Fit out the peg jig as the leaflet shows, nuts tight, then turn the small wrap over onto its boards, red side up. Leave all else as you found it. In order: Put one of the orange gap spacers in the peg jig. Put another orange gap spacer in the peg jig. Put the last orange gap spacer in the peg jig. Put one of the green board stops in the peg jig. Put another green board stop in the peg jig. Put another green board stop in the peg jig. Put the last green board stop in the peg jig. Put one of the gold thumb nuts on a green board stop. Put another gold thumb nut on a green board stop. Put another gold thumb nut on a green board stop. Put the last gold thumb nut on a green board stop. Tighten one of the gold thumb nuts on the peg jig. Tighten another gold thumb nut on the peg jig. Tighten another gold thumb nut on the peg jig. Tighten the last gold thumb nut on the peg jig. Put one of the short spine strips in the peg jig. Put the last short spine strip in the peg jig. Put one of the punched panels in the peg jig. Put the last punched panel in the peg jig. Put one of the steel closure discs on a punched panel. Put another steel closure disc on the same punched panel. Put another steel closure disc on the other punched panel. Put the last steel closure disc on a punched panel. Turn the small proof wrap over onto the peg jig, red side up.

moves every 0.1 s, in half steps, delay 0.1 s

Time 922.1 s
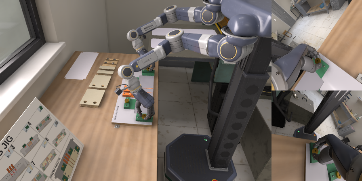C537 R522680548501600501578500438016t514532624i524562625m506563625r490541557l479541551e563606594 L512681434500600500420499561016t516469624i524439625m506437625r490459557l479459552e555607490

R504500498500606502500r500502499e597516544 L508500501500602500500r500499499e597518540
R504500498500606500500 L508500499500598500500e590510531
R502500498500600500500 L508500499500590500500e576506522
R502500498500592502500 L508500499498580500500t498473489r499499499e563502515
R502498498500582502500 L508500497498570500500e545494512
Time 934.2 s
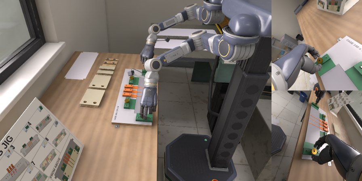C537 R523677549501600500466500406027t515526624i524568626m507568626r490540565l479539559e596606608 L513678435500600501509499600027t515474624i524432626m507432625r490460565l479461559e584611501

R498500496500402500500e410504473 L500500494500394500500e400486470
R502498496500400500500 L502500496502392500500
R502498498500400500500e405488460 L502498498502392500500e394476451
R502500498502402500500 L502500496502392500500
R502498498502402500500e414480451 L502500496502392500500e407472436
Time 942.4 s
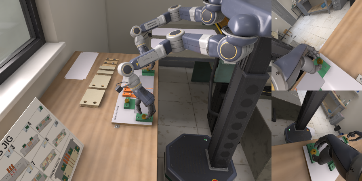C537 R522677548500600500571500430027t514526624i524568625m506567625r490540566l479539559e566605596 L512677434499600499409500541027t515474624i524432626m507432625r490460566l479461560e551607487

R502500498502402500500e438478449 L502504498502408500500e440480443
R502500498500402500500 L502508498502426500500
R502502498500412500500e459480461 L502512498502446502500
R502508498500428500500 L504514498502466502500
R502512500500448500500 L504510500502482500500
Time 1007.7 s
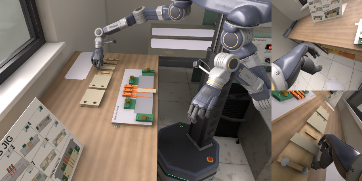C537 R440690563500600500485500401029t515517607i516577608m506543574r490540566l478540559e510610600 L563648400501600500571500571034t515478625i524429626m506429626r490459566l479461560e644644422

Ri501495500
Rt501503500i501495500
Ri501495500
Rt500502500i500495500
Rt500497500i500499500
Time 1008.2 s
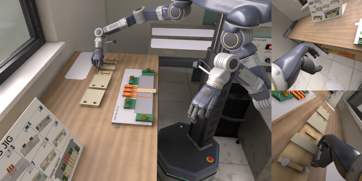C537 R440690563500600500485500401020t517522607i517570608m506543574r490540566l478540559e510610600 L563648400501600500571500571034t515478625i524429626m506429626r490459566l479461560e644644422

Rt500502499i501496499m500500499r500500499l501500499
R502496500t500504498i501495498m500500497r500500497l501500498
R502478500t500506498i501494498l501500497
R502456498t500507498i501493497m500500497r500500497
R508430495i501491497m500500497r500500497l500500498
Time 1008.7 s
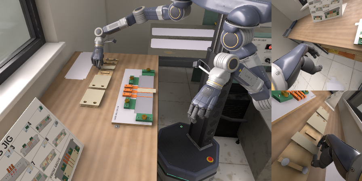C537 R440688563500600500485500401019t517522607i517569608m506543572r490540564l479540558e510609600 L562648400501600500571500571034t515478625i524429626m506429626r490459566l479461560e644644422

R517414489500496500500t500507497m500500497l500500498e512446529
R534426479500476500500t500508497i501490496m500500497r500500497l500500498e503452516
R551452464500454500500e494472502
R564476453500442500500t500509497i502489495m500500497r500501497l501501498e492486495
R573492446500436498500e489492489
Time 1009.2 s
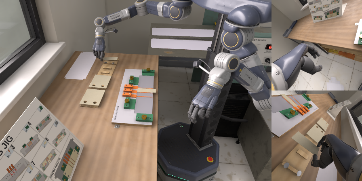C537 R447670558499600500504500400018t517523607i517569608m506543568r490540560l479540554e512598606 L563648400501600500571500571034t515478625i524429626m506429626r490459566l479461560e644644422

R577496444500434498500m500500497r500501498l500501498e485498485
R579498442498434498500e482498480
R581498440498434498500e480494478
R581498442500434500500m500501498r500501499l500501499e472492472
R581500442500434500500e471492467
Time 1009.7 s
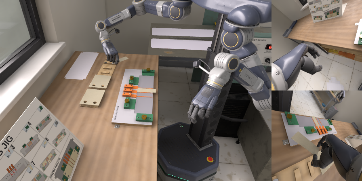C537 R468669542500600500562500422018t517523607i517568608m506543564r490541557l478541552e508596602 L563648400501600500571500571034t515478625i524429626m506429626r490459566l479461560e644644422

R579500442500434500500e469496461
R579498444500434498500m500501500r499501499l500500499e468498455
R579498444500436498500e464496447
R581500442500436500500e465502441
R581498442500434500500e464502431
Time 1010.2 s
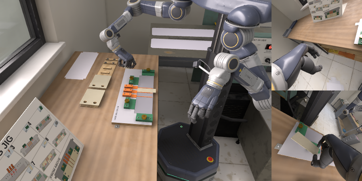C537 R490669526500600500597500475019t517523607i517568608m506545563r490542556l478542551e500594591 L563648400501600500571500571034t515478625i524429626m506429626r490459566l479461560e644644422

R579498442500434500500e464498423
R579498444500436500500e467502411
R579498444500436498500e472506401
R579500442500434498500e477506388
R581500444500434500500e488508383
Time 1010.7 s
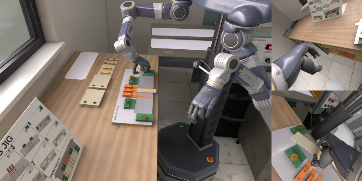C537 R512669510500600500593500538019t517523607i517568608m506545563r490542556l478542551e491595568 L563648400501600500571500571034t515478625i524429626m506429626r490459566l479461560e644644422

R579498444498436500500e498504379
R581500444498436498500e511506370
R581500444500436500500e523508367
R577500446500434500500e535504372
R571506448498436500500
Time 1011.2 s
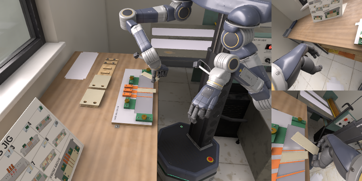C537 R534669494500600501552499586019t517523607i517568608m506545563r490542556l478542551e491596533 L563648399501600500571500571034t515478625i524429626m506429626r490459566l479461560e644644422

R564520457498448500500
R549532468500460500500
R528538482500478500500
R510536495498494500500e516514481
R504522502
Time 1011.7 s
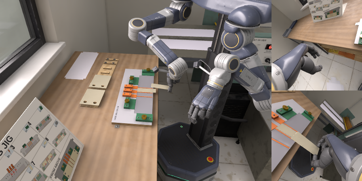C537 R549676483500600501510499600019t517523607i517568608m506545563r490542556l478542551e503601509 L563648399501600500571500571034t515478625i524429626m506429626r490459566l479461560e644644422

hold
hold
hold
hold
R500500502
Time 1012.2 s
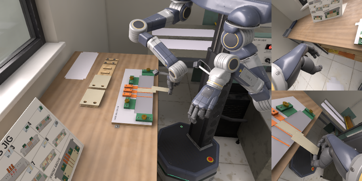C537 R549679483500600500510500600019t517522607i517568608m506545563r490542556l478542551e504602508 L563648399501600500571500571034t515478625i524429626m506429626r490459566l479461560e644644421

R500500504
R500500504
hold
hold
R498500502499498490500t499509496r500501500
R496502502498496480500
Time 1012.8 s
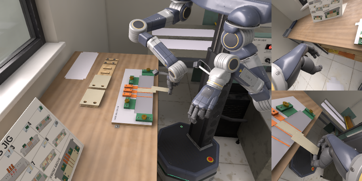C537 R549679483500600500510500600019t517522607i517568608m506545563r490542556l478542551e504602508 L563648399501600500571500571034t515478625i524429626m506429626r490459566l479461560e644644421

R496504502498496478500
R498508502498496480500
R498514500499496488500
R500520500
R502522502
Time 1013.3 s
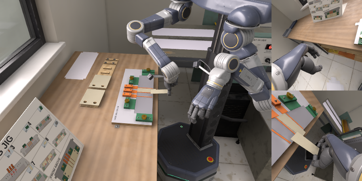C537 R549681483518598499506500600019t517523607i517569608m506545563r490543556l478542551e501605514 L563648400501600500571500571034t515478625i524429626m506429626r490459566l479461560e644644421

R502518502
R500510504
R500504504
hold
hold
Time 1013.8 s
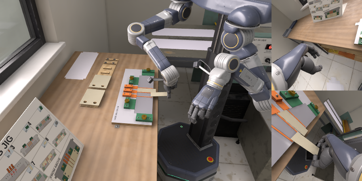C537 R549685483518598499506500600019t516523607i517569608m506545563r490543556l478542551e502608513 L563648399501600500571500571034t515478625i524429626m506429626r490459566l479461560e644644421

R486498503500502500500e494488505
R469498506500502498500
R461498507
R459498507498502498500
R457496507498502498500
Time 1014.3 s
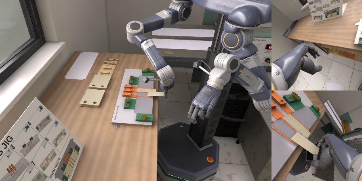C537 R543685483519598499507500600019t516523607i517569608m506545563r490543556l478542551e500606516 L563648399501600500571500571034t515478625i524429626m506429626r490459566l479461560e644644422

R459496507500500498500
R461498505500500498500
R463498505500502498500
R477500506e496494506
R492504503
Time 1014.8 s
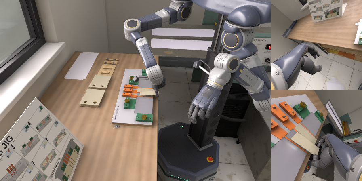C537 R532684484521598499508500600019t516523607i517569608m506545563r490543556l478542551e497605522 L563648399501600500571500571034t515478625i524429626m506429626r490459566l479461560e644644422

R500506502
R506506502
R516504501
R526500500
R530498498
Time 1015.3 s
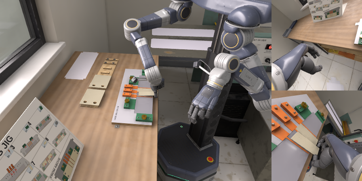C537 R532686484521598499508500600019t516523607i517569608m506545563r490543556l478542551e497605521 L563648399501600500571500571034t515478625i524429626m506429626r490459566l479461560e644644422

R530500498
R530500498
R530500498e507500487
R530500498
R530500500
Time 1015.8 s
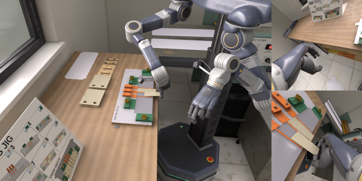C537 R540686483521598499508500600019t516523607i517569608m506545563r490543556l478542551e499607518 L563648399501600500571500571034t515478625i524429626m506429626r490459566l479461560e644644422

R530500500
R528500498
R522504500500500506500
R516508501501500510500
R504512502501500514500
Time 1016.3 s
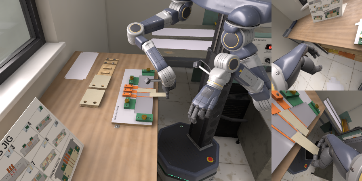C537 R548686483519598499508500600019t516523607i517569608m506545563r490543556l478542551e502608514 L563648399501600500571500571034t515478625i524429626m506429626r490459566l479461560e644644422

R490514503501500516500
R476508504501500510500e498490498
R465502505e491488507
R459500507e487490517
R457500509
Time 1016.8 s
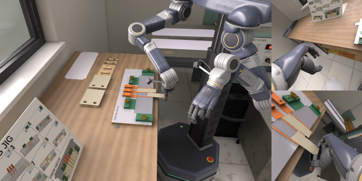C537 R543689483510600500508499600019t516523607i517569608m506545563r490543556l478542551e502607513 L563648399501600500571500571034t515478625i524429626m506429626r490459566l479461560e644644422

R463498507
R469498506
R484500505
R494500503
R500498502
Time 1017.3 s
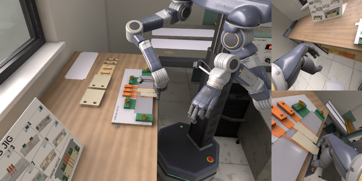C537 R534689484510600500508499600019t516523607i517569608m506545563r490543556l478542551e500606517 L563648399501600500571500571034t515478625i524429626m506429626r490459566l479461560e644644422

hold
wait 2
Rt500504498i501495498
Rt501500500i500499500
Rt500498500i500502500
Rt499497500i499503500
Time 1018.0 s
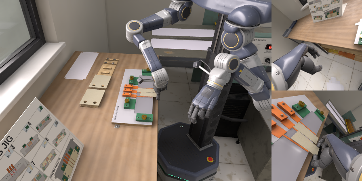C537 R534689484510600500508499600019t517523607i517569608m506545563r490543556l478542551e500606517 L563648399501600500571500571034t515478625i524429626m506429626r490459566l479461560e644644422

Rt499495500i500505500
Rt499495500i499507500m500499505r500500503l500499501
Ri499506499m500498507r500498506l501498506
Rt500499499m500498508r500499504l501499504
Rm500500506r500498506l501499503
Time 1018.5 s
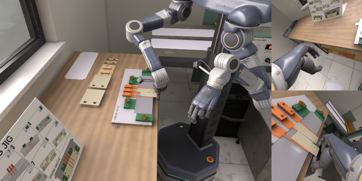C537 R534689484510600500508499600028t516517607i516576608m506544567r490543559l478540552e500606517 L563648399501600500571500571034t515478625i524429626m506429626r490459566l479461560e644644422

Rm500500504r500498503l501499503
R510500501r500498503
R528500500m500500502r500500502
R533502489r500500502l500500502
R521508468e523504464
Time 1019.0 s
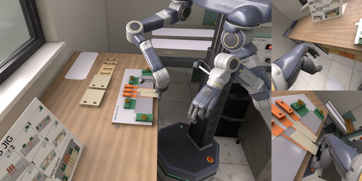C537 R537689484510600500508499600028t516517607i516577607m506543574r490540565l479539558e500606516 L563648399501600500571500571034t515478625i524429626m506429626r490459566l479461560e644644422

R505510462
R490506473l500500501
R479502488
R472500500
R474500504
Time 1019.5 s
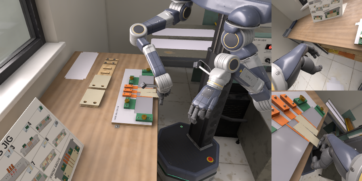C537 R537691476510600500508499600029t516517607i516577607m506543574r490540566l478539559e504607510 L563648399501600500571500571034t515478625i524429626m506429626r490459566l479461560e644644422

R482500505
R492498503
R504496500
R510498501
hold
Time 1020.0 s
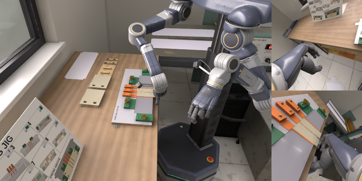C537 R533691476510600500508499600029t516517607i516577607m506543574r490540566l478539560e503607511 L563648399501600500571500571034t515478625i524429626m506429626r490459566l479461560e644644422

hold
hold
R502488502488500501500
R500476500478500502500
R488476499478500502500e473470532
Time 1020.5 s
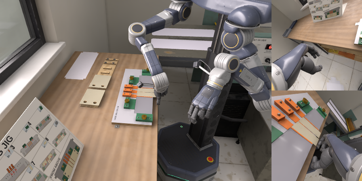C537 R534690476509599496508503600029t516517607i516577607m506543574r490540566l478539560e502606513 L563648399501600500571500571034t515478625i524429626m506429626r490459566l479461560e644644422

R476482498482500503500e477474530
R464490497490500501500e484488527
R458496497496500500500e491494515
R466502497
R478504500
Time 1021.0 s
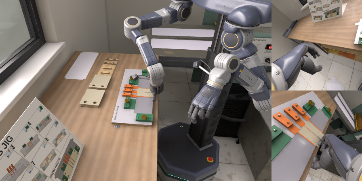C537 R526686474508598482508517598029t516517607i516577607m506543574r490540566l478539560e497601520 L563648399501600500571500571034t515478625i524429626m506429626r490459566l479461560e644644422

R490508503
R498510502
R502508500
R502504498
R500502496i500499501
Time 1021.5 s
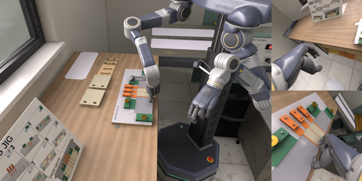C537 R523688474508598483508517598029t516517607i516577607m506543574r490540566l478539560e497602520 L563648400501600500571500571034t515478625i524429626m506429626r490459566l479461560e644644422

R500502494
hold
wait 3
Ri500500501
R502498502500500500500
R502486506502500500500
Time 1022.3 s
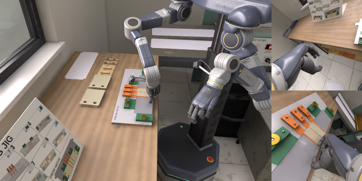C537 R523688473508598483508516598028t516517607i516576607m506543574r490540566l478539560e497602519 L563648399501600500571500571034t515478625i524429626m506429626r490459566l479461560e644644421

R503474516506500500500
R504472530514500499500
R503478536520500498500
R503484534518500497500i500501499e503494492
R504488526514500499500e503492492
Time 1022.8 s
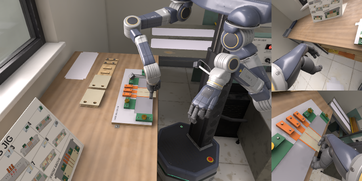C537 R523682478509599493508506599028t516517607i516576608m506543574r490540566l478539560e497601520 L563648399501600500571500571034t515478625i524429626m506429626r490459566l479461560e644644421

R503494514
hold
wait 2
Rt508505503i500506503m500500503
Rt534521503i500524508m499506524r500498510l501499503
Rt550541493i504549501m497543550r497519544l498504523
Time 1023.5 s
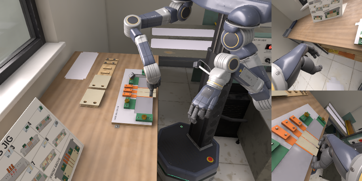C537 R523681482509600499508500600028t517517607i516578608m506543575r490540566l478539560e497599519 L563648399501600500571500571034t515478625i524429626m506429626r490459566l479461560e644644422

Rt545558478i509554490m498596533r493568551l490534544
Rt517563467i508537486m497602503r493601523l484572532
Rt492551471i507518488m502570478r495584493l484580501
Rt488529481m502516490l488546489
Rt491508497i500495505m502498502l497514491
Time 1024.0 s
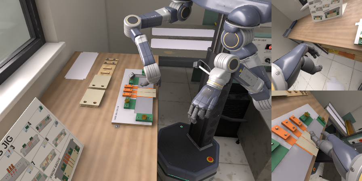C537 R523681482509600499508500600036t570591580i524639602m503647609r483630611l464602601e497599519 L563648399501600500571500571034t515478625i524429626m506429626r490459566l479461560e644644422

Rt494489509i493468523m500465519r501489508l499498502
Rt488474515i490436528m500419506r503439516l502474512
Rt478461510i493424519m501405473r507406488l511435501
Rt467454497i498440505m502432453r507418456l515427472
Rt475467494i501469498r506459449l511450458
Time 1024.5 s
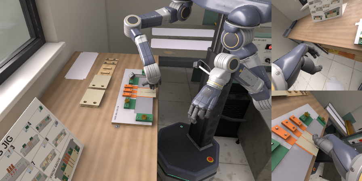C537 R523681482509600499508500600000t548579588i516584629m504569617r485580619l466588604e497599519 L563648399501600500571500571034t515478625i524429626m506429626r490459566l479461560e644644422

Rt485481494l506485467
Rt494496496i500498499m500499494l504499489
Rt497498498i500496499m500500496r500500497l501501495
R500506504502500500500t497498499i500496499
R500516502502500498500
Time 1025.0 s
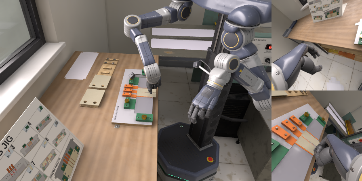C537 R523681482509600500508500600000t523546581i517550625m506544575r491540567l477539561e497600519 L563648399501600500571500571034t515478625i524429626m506429626r490459566l479461560e644644422

R500514502
hold
hold
hold
R502504502
R502508500
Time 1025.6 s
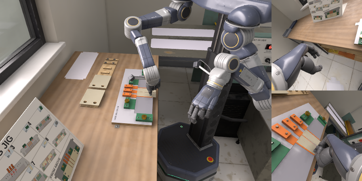C537 R523684482510599500508499600000t521544581i517548625m506544575r491540567l477539560e498601519 L563648399501600500571500571034t515478625i524429626m506429626r490459566l479461560e644644422

R502508500
R502504498498502502500
R500506496
R500506494i500499500
hold
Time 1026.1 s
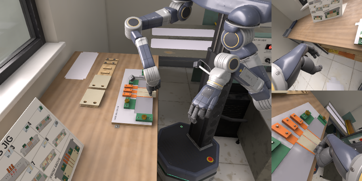C537 R523684481509600500509499600000t521544581i517549625m506544575r491540567l477539560e498602518 L563648400501600500571500571034t515478625i524429626m506429626r490459566l479461560e644644422

hold
Ri500499500
hold
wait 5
R504494504
R508486505i500502501
